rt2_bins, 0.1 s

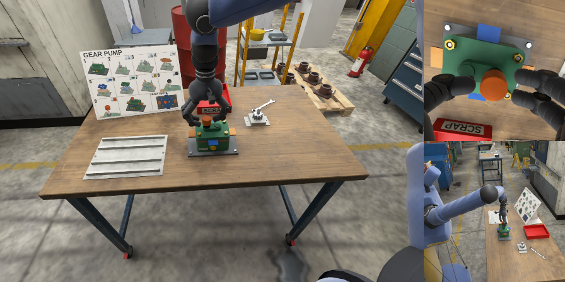R 692 -121 126, 0 0 -100, 0 100 0, 46, tips 0 -35 159, 15 33 160, -15 33 160. Base. Head -12 45. Camera 136 -22 588, 69 -15 -71, -21 -98 0

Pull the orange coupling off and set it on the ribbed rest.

0 128 128 128 128 128 128 191 128 129 128 128 126 128 128 126 128 128 128 128 128 128
